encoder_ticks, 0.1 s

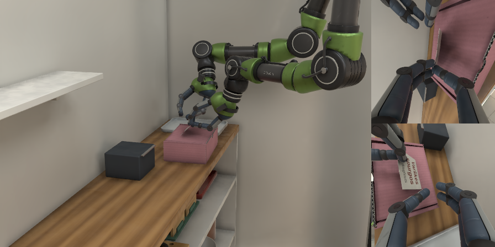R joints -1 11 77 33 -103 -10, 560 -78 116, 42 58 -70, 89 -14 43, 12, tips 0 -15 145, 12 14 147, -12 14 147. L joints -37 -5 94 -9 -75 38, 507 10 112, 84 -2 -54, -54 -2 -84, 0, tips 0 6 143, 12 -4 146, -12 -5 146. Torso joints 832. Base. Camera 124 1448 534, 26 -92 -28, -96 -27 -1
2041,2169,2930,2424,882,1939,12,0,-15,145,12,14,147,-12,14,147,1632,1987,3122,1943,1200,2480,0,0,6,143,12,-4,146,-12,-5,146,832,0,0,2048

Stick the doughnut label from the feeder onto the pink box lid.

2045,2176,2922,2408,873,1921,13,0,-15,145,12,14,147,-12,15,147,1644,2001,3106,1990,1156,2459,0,0,-16,130,12,18,133,-12,18,133,832,0,0,2048
